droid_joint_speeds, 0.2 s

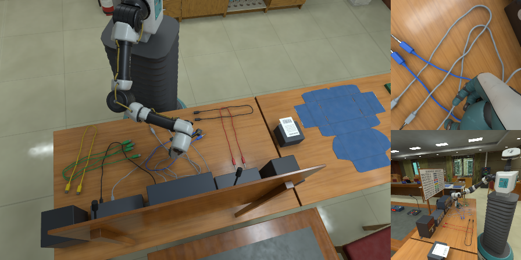R joints 3 52 86 62 -102 37, 292 -472 93, -60 51 -61, 49 -36 -79, 14, tips 15 26 124, 15 67 125, 7 44 74, -10 40 66, -22 39 59. Torso joints 433. Base. Camera 441 -945 1231, -5 45 -89, 96 27 8

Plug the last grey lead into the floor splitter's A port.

[0.02, 0.00, -0.12, 0.32, 0.07, -0.67, 0.86, 0.000, 0.000, 0.000, 0.000, 0.000, 0.000, 0.000, 0.000, 0.000, 0.000, 0.000, 0.000, 0.000, 0.000, 0.000, 0.000, 0.000, 0.000, 0.00]
